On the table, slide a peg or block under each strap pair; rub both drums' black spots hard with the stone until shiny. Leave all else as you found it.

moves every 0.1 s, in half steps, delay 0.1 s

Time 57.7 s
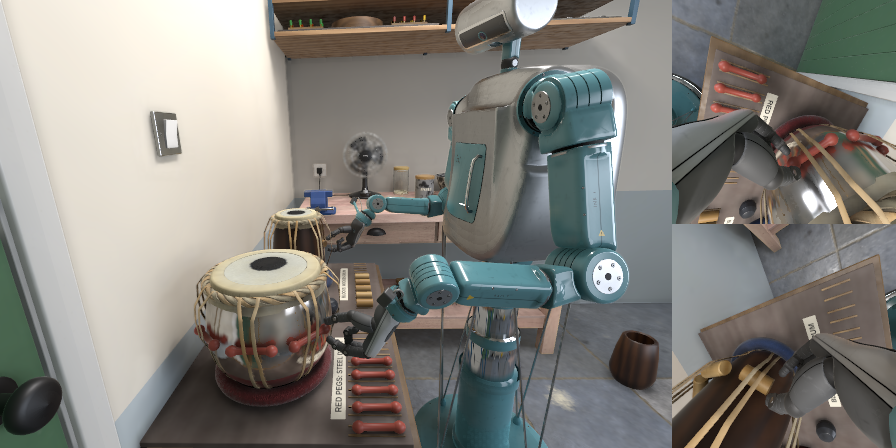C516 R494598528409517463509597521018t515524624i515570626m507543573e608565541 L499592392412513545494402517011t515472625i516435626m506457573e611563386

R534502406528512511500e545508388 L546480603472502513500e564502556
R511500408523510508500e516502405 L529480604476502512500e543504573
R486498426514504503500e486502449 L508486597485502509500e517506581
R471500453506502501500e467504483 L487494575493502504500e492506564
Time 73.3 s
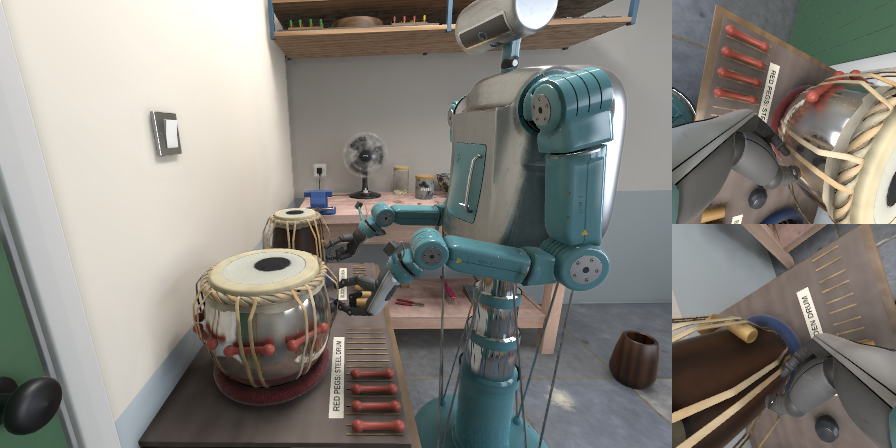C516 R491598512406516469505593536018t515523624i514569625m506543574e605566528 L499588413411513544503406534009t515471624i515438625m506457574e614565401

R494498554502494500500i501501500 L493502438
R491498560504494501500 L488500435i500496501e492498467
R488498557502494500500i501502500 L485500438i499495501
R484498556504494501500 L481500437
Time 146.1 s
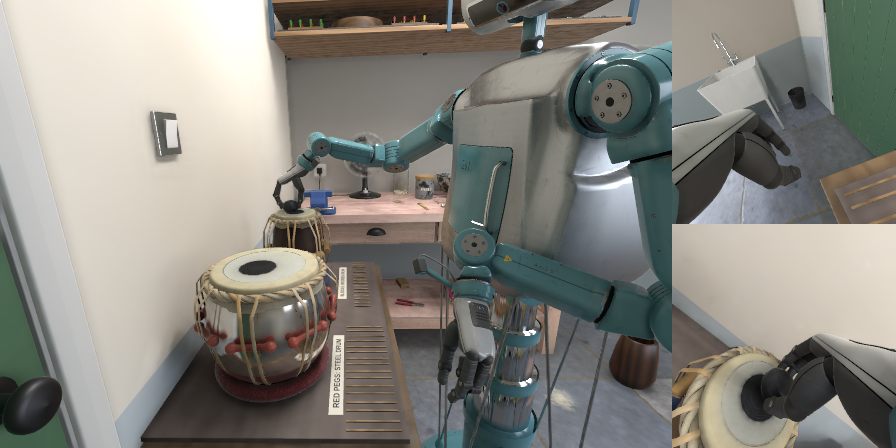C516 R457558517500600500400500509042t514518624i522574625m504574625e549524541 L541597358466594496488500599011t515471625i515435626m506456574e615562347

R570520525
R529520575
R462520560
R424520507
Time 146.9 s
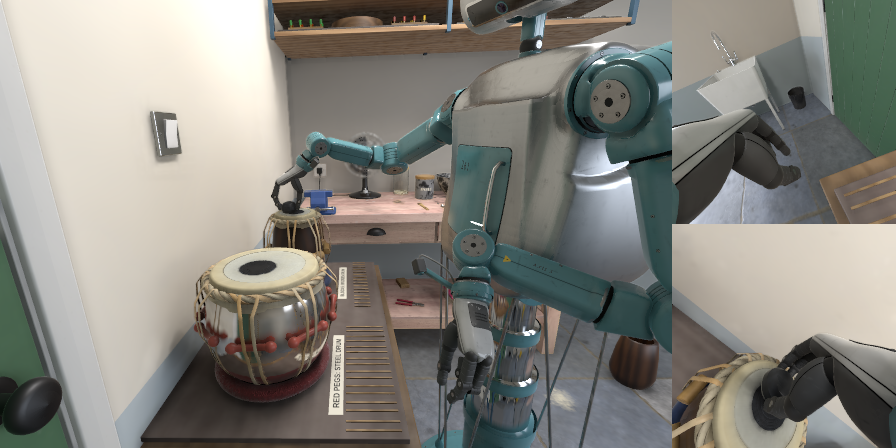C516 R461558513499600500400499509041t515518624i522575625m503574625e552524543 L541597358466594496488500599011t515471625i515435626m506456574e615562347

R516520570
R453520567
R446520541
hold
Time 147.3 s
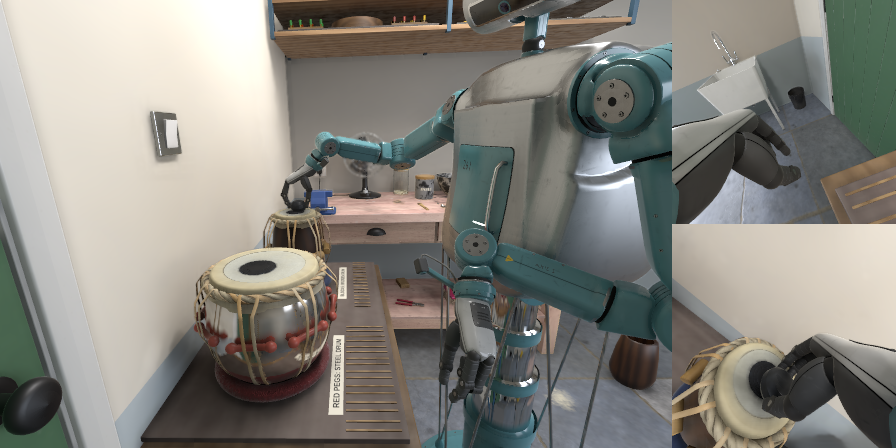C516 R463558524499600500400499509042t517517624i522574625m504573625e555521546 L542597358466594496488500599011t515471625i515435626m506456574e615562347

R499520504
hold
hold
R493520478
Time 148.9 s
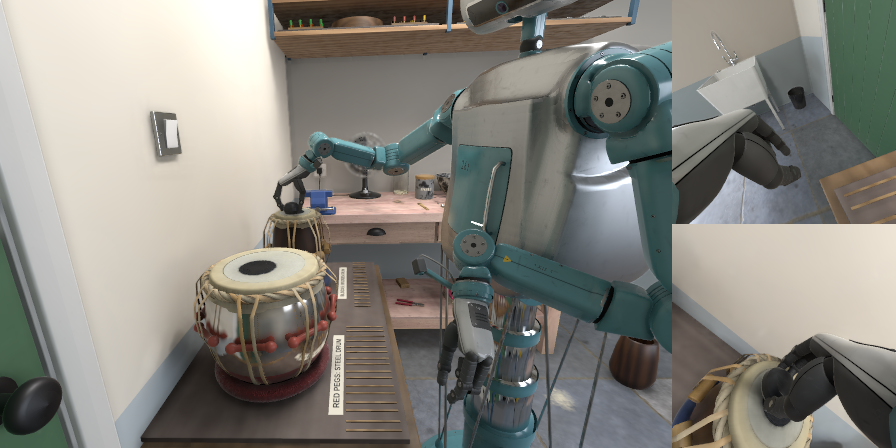C516 R464558514499600500400499509041t516518624i522575625m504574625e556523545 L542597358466594496488500599011t515471625i515435626m506456574e615562347

R460520564
R428520513
R451520443
R511520427
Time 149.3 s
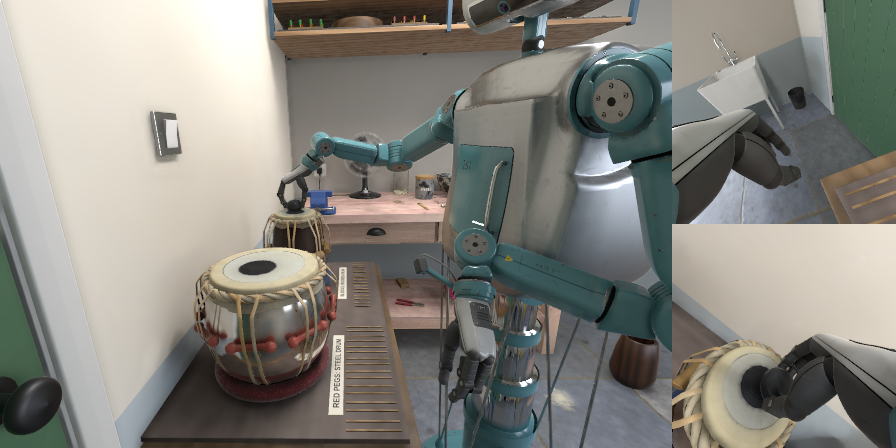C516 R458558522500600500400500509041t515518624i522574625m503573625e549524541 L542597358466594496488500599011t515471625i515435626m506456574e615562347

R571520465
R571520527
R519520574
R460520560
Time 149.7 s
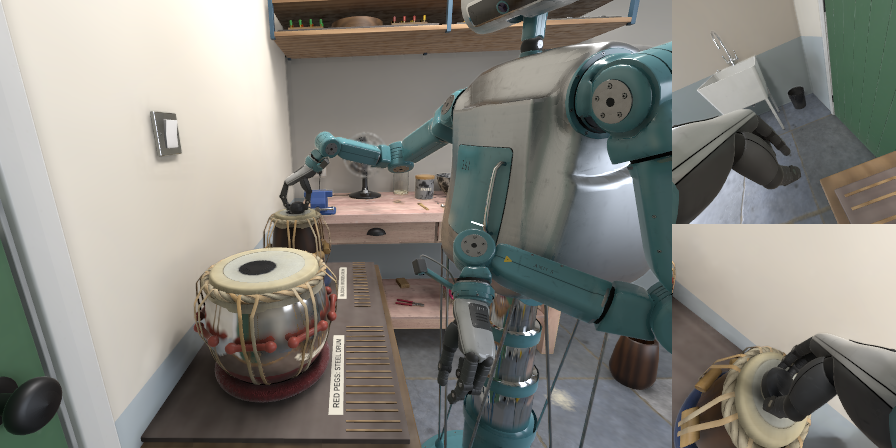C516 R467558518499600500400499509041t517518624i522575625m504573625e557522546 L542597358466594496488500599011t515471625i515435626m506456574e615562347

R428520498t504542485i498472491m502487496
R455520444
R526520426
R570518469
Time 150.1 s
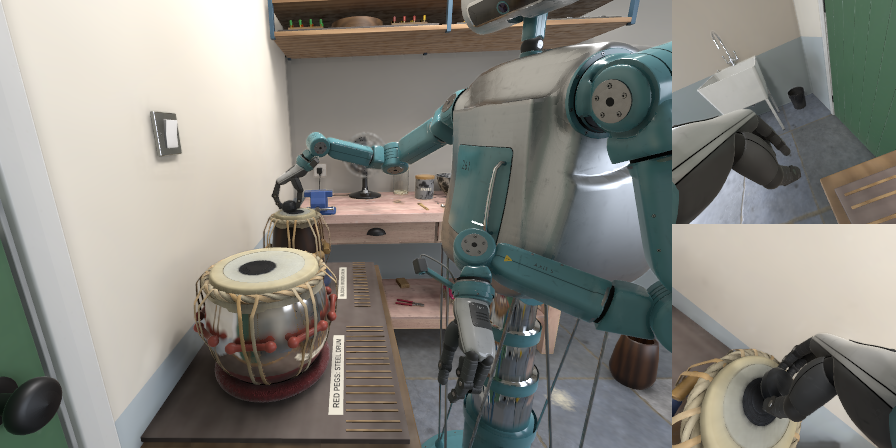C516 R458558517500600500400499509042t515518624i521574625m505574625e550525541 L541597358466594496488500599011t515471625i515435626m506456574e615562347

R567520543
R514520574
R446520552
R430520492
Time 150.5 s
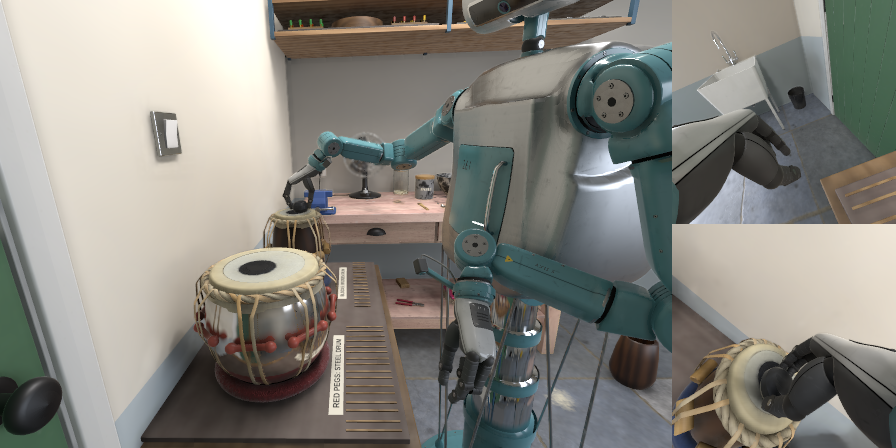C516 R465558523499600500400499509042t518517624i521574625m505573625e555522545 L542597358466594496488500599011t515471625i515435626m506456574e615562347

R466520431
R528520432t503542485i499473492
R577520485
R563520543
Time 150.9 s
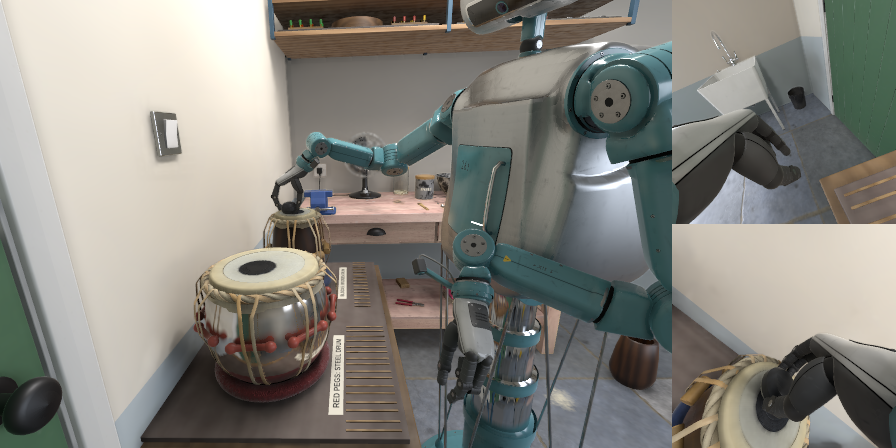C516 R462558514499600500400499509042t516518624i521575625m505574625e554525543 L541597358466594496488500599011t515471625i515435626m506456574e615562347

R498520577
R445520547
R431520478
R473520432
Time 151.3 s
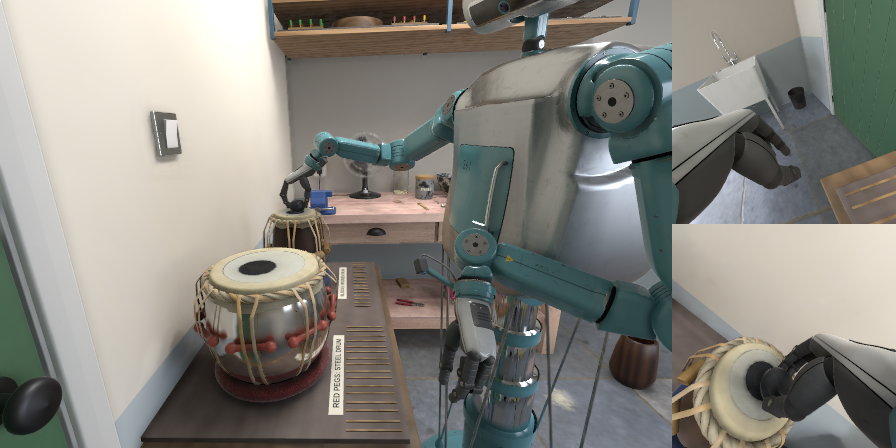C516 R460558523500600500400500509042t516518624i521574625m505574625e551524542 L542597358466594496488500599011t515471625i515435626m506456574e615562347

R544520436
R575520488
R555520558
R495520573
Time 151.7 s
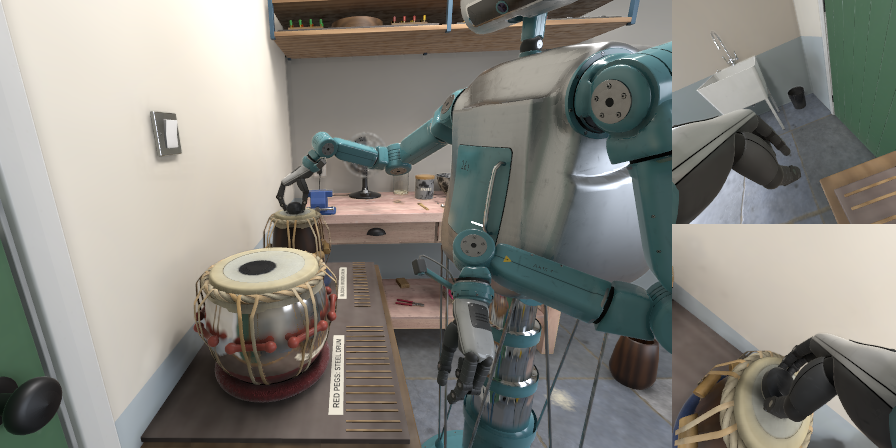C516 R466558516499600500400499509042t516518624i521575625m505574625e557523546 L542597358466594496488500599011t515471625i515435626m506456574e615562347

R434520537
R433520474
R486520424
R546520441
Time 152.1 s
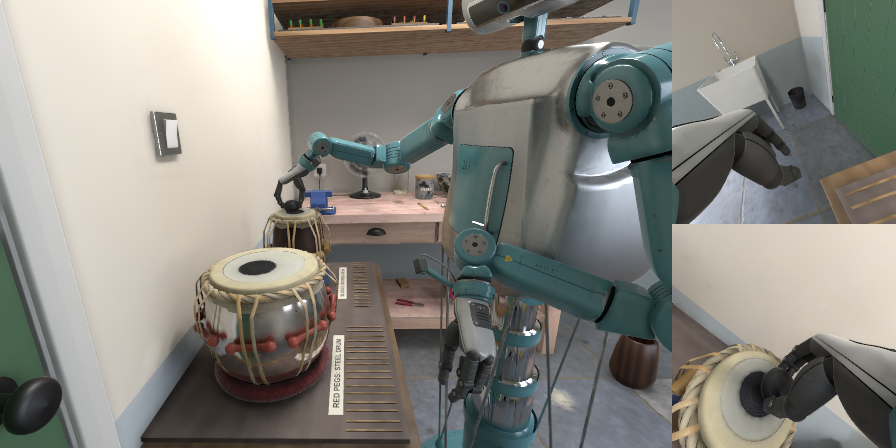C516 R457558519500600500400500509042t514518624i521575625m505574625e549525540 L541597358466594496488500599011t515471625i515435626m506456574e615562347

R580520505
R549520557
R478520573
R442520557
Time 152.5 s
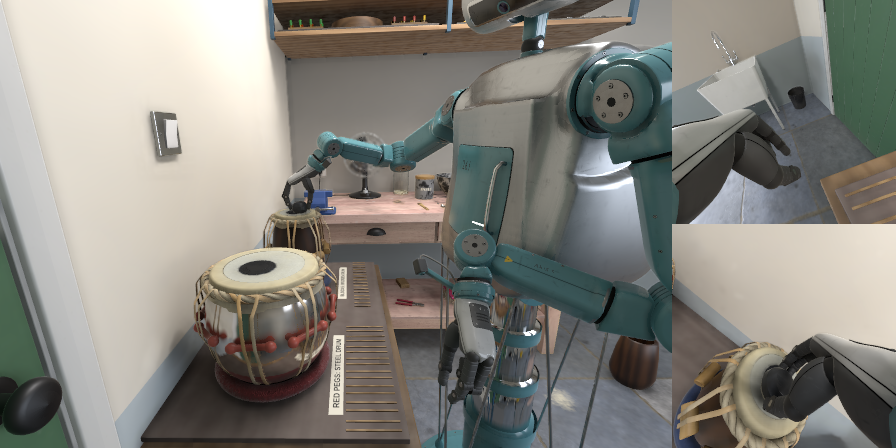C516 R467558520499600500400499509042t516518624i521575625m505574625e556522546 L542597358466594496488500599011t515471625i515435626m506456574e615562347

R459520527
hold
hold
hold
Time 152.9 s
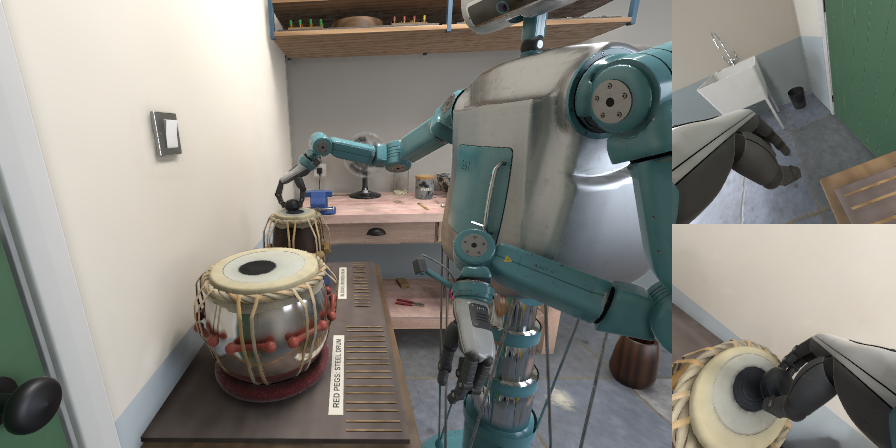C516 R460558525499600500400499509042t516518624i521575625m505574625e553523544 L542597358466594496488500599011t515471625i515435626m506456574e615562347

R498520495
R488520459
R485520421
R529520430
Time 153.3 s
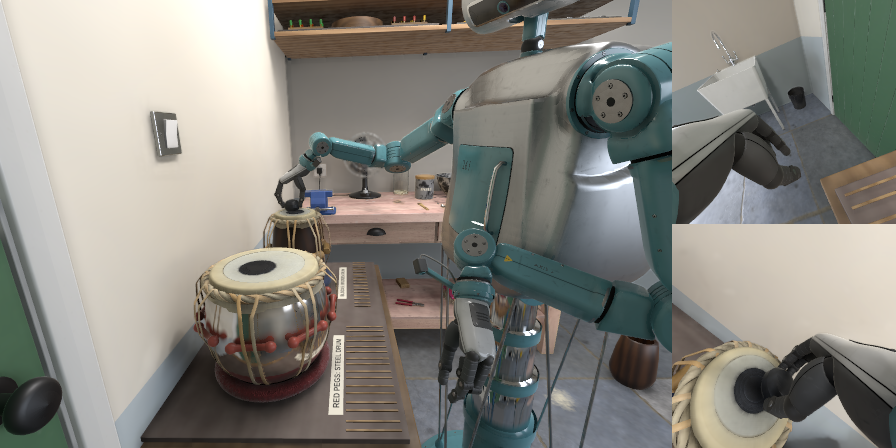C516 R458558521499600500400499509042t514518624i521575625m505574625e549525540 L542597358466594496488500599011t515471625i515435626m506456574e615562347

R575520471t507541485
R562520539
R510520579
R449520549
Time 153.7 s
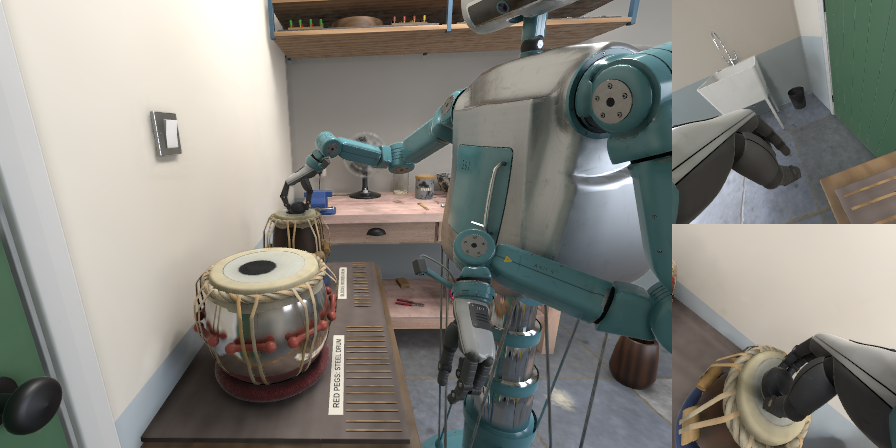C516 R467558519499600500400499509042t518518624i521575625m505574625e557522546 L542597358466594496488500599011t515471625i515435626m506456574e615562347

R424520486
R471520435
R538520429
R573520488
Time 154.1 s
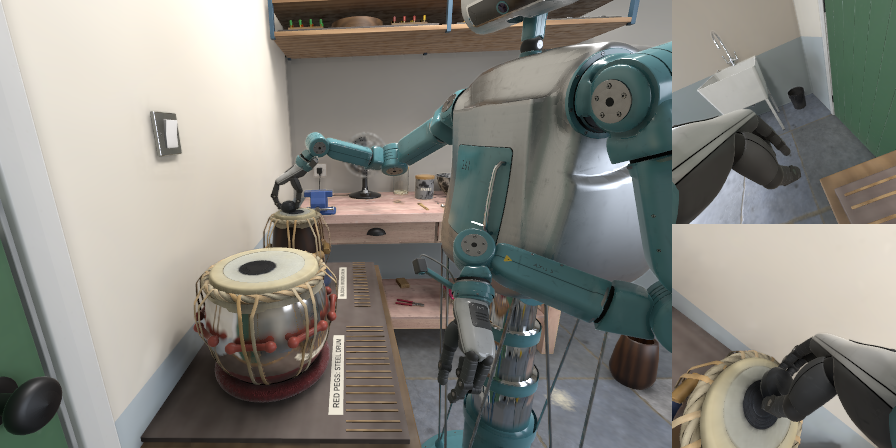C516 R457558518499600500400499509042t517518624i521575625m505574625e549525540 L541597358466594496488500599011t515471625i515435626m506456574e615562347

R563520552
R496520571
R437520546
R436520477t501541485
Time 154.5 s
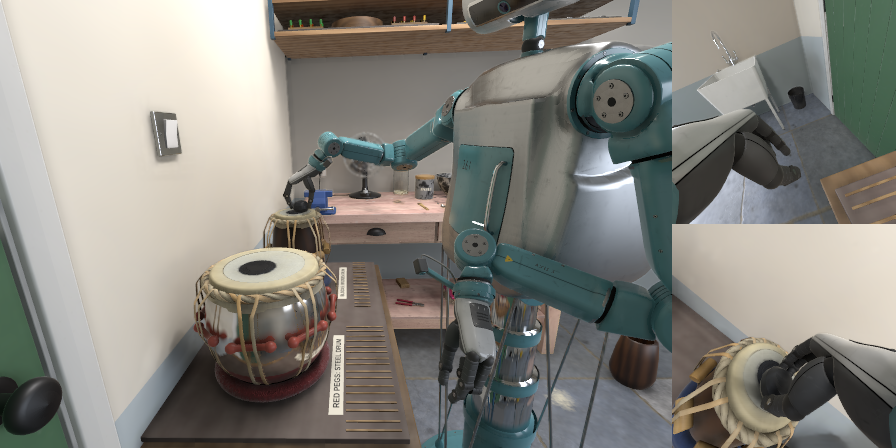C516 R464558523499600500400499509042t519518624i521575625m505574625e554523544 L542597358466594496488500599011t515471625i515435626m506456574e615562347

R477520425
R542520441
R581518495
R550518554
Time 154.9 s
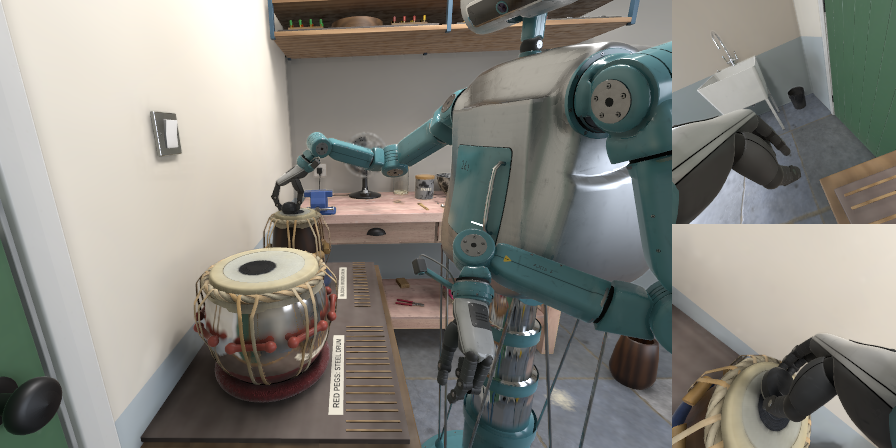C516 R461558514499600500400499509042t516518624i521575625m505574625e551526541 L541597358466594496488500599011t515471625i515435626m506456574e615562347

R488520577
R438520532
R431520467
R488520431
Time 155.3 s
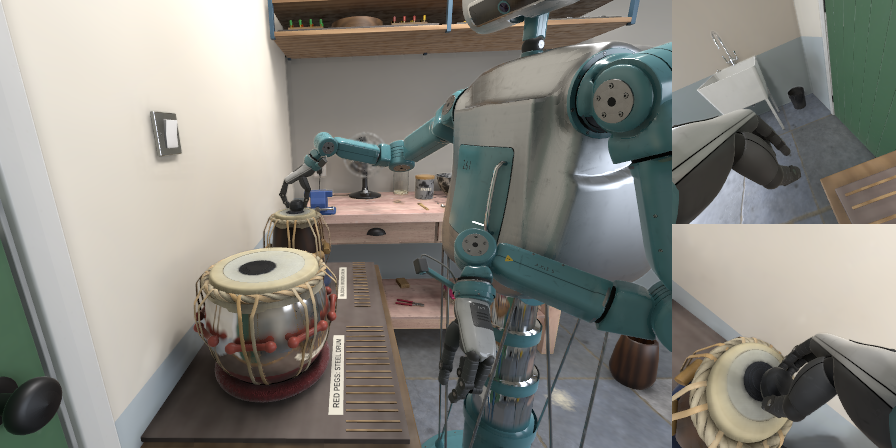C516 R462558524499600500400499509042t517518624i521575625m505574625e554524544 L542597358466594496488500599011t515471625i515435626m506456574e615562347

R555520440
R575520505
R548520566
R478520569
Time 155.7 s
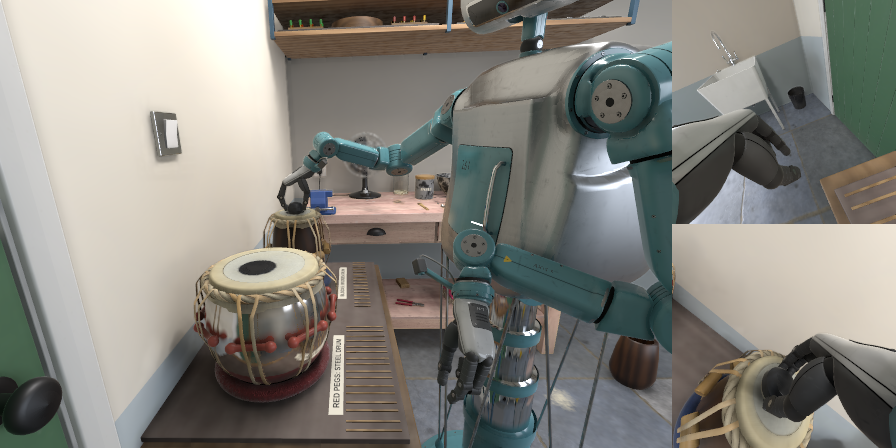C516 R467558517499600500400499509042t517518624i521575625m505574625e558523546 L542597358466594496488500599011t515471625i515435626m506456574e615562347

R427520528t501541485
R445520459
R499520420
R557520453
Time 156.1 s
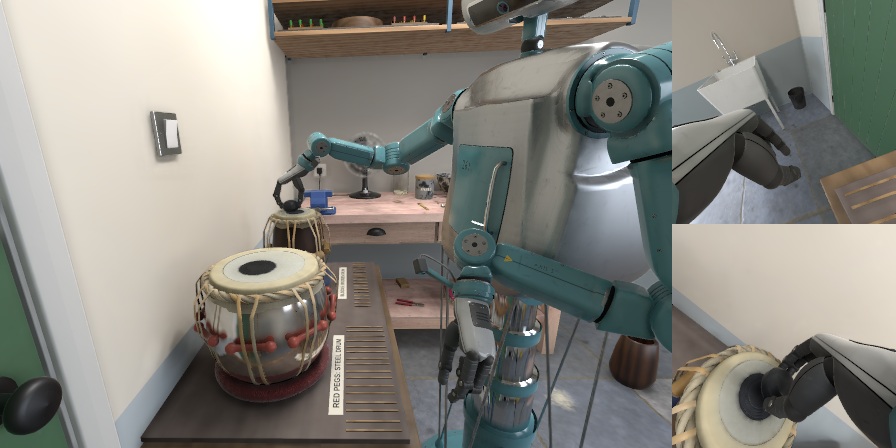C516 R458558520499600500400499509042t514518624i521575625m505575625e550525541 L541597358466594496488500599011t515471625i515435626m506456574e615562347

R580520516
R533520564
R468520571t506540486
R434520515
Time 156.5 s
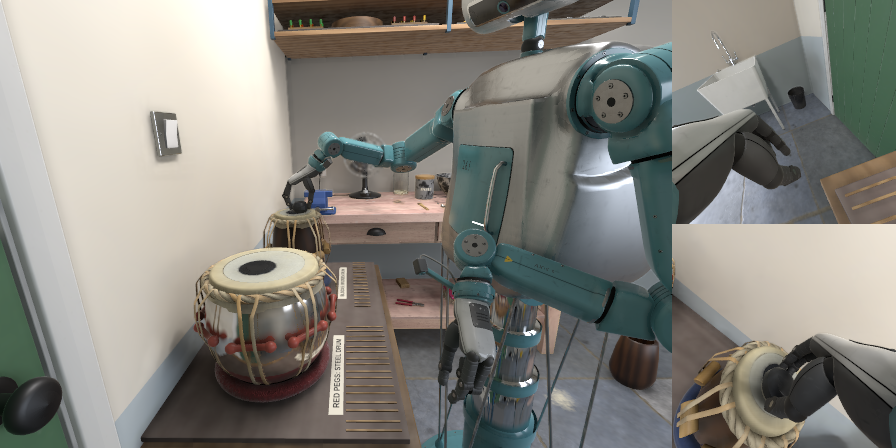C516 R466558521499600500400499509042t514518624i521575625m505575625e556523545 L542597358466594496488500599011t515471625i515435626m506456574e615562347

R443520448
R508520430
R568520456
R570520523
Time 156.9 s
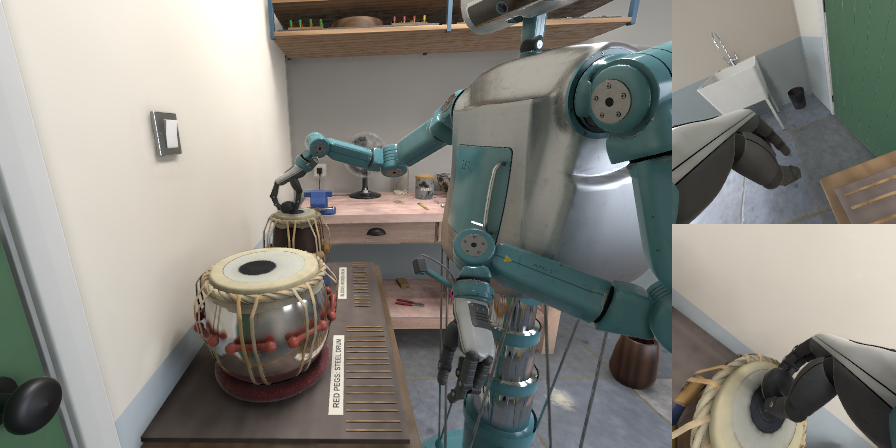C516 R460558514499600500400499509042t514518624i521575625m505575625e553526542 L541597358466594496488500599011t515471625i515435626m506456574e615562347

R530520574
R464520561
R424520509
R454520446
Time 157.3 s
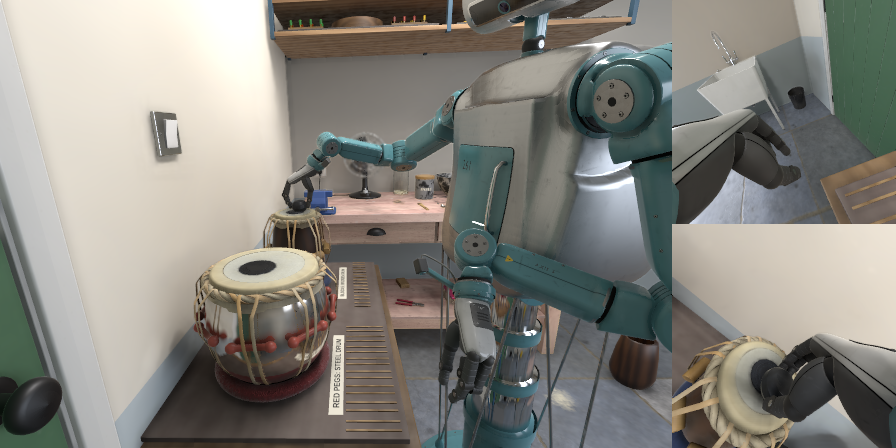C516 R462558523499600500400499509042t516518624i521575625m505574625e552525542 L542597358466594496488500599011t515471625i515435626m506456574e615562347

R518520421
R567520470t506541486m499485496
R574520535
R516520570
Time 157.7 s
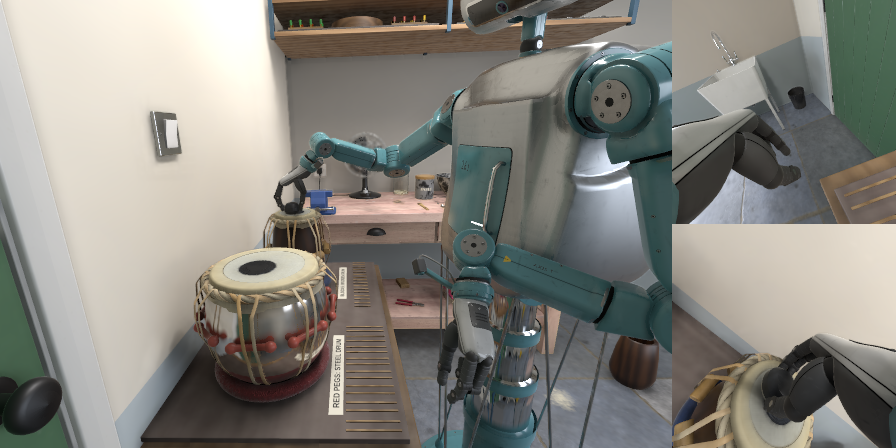C516 R465558515499600500400499509042t516518624i521575625m505574625e557524545 L542597358466594496488500599011t515471625i515435626m506456574e615562347

R453520567
R446520541
R475520516
hold
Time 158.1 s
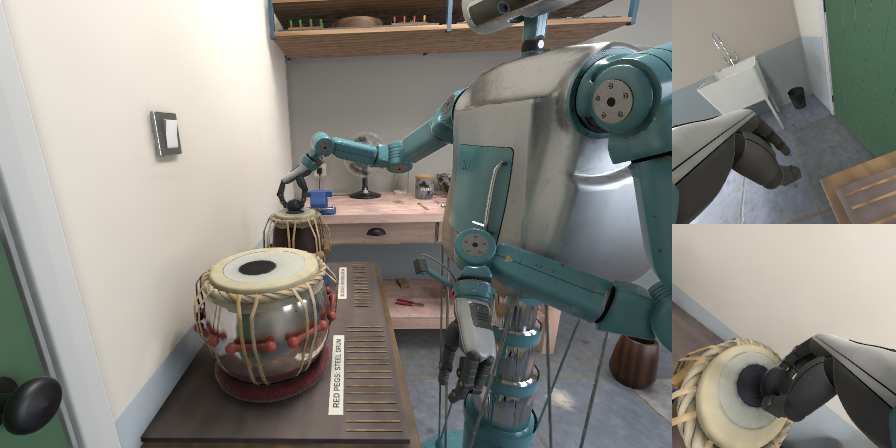C516 R460558525499600500400499509042t518517624i520575625m504573625e553524544 L542597358466594496488500599011t515471625i515435626m506456574e615562347

hold
Rt501541485m501487496
R493520478
R482520435
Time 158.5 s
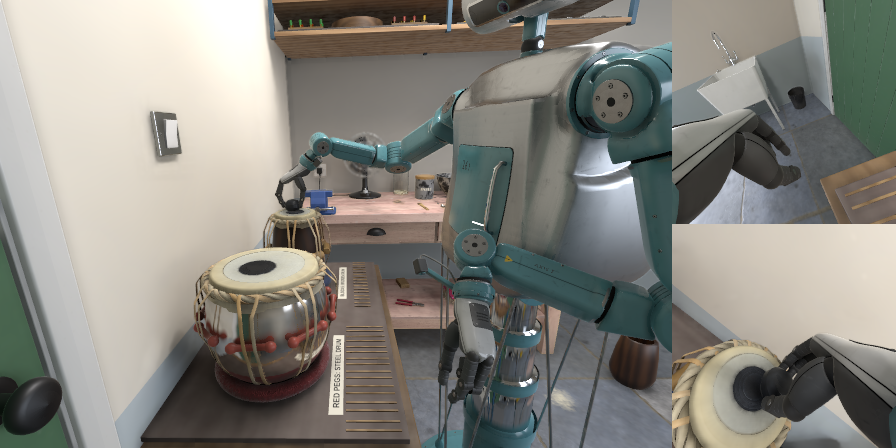C516 R460558525499600500400499509042t518518624i520575625m504573625e553524543 L542597358466594496488500599011t515471625i515435626m506456574e615562347

R503520420
R559520446
R575520505
R539520566
